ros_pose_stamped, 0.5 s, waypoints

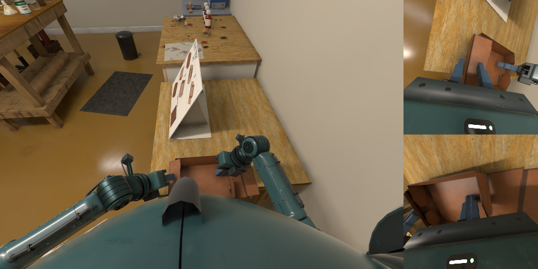R 399 -95 15, 9 44 -89, 2 -90 -44, 0. L 367 91 64, 49 -42 -76, 1 -87 48, 30. Base. Head -5 50. Camera 103 -6 605, 64 -5 -77, -8 -100 0
right_pose: {position: {x: 0.3990, y: -0.0949, z: 0.0154}, orientation: {x: -0.973, y: 0.002, z: -0.044, w: 0.227}}
right_gripper: {position: 0.0000}
left_pose: {position: {x: 0.3673, y: 0.0912, z: 0.0637}, orientation: {x: 0.937, y: 0.069, z: 0.245, w: 0.241}}
left_gripper: {position: 0.0299}
base: {forward: 0.0000, left: 0.0000, turn_left: 0.000}
head: {pan: -0.082, tilt: 0.879}

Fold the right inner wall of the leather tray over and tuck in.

right_pose: {position: {x: 0.3997, y: -0.0957, z: 0.0030}, orientation: {x: -0.975, y: 0.004, z: -0.045, w: 0.219}}
right_gripper: {position: 0.0005}
left_pose: {position: {x: 0.3686, y: 0.0724, z: 0.0608}, orientation: {x: 0.940, y: 0.066, z: 0.246, w: 0.229}}
left_gripper: {position: 0.0300}
base: {forward: -0.0002, left: 0.0000, turn_left: 0.000}
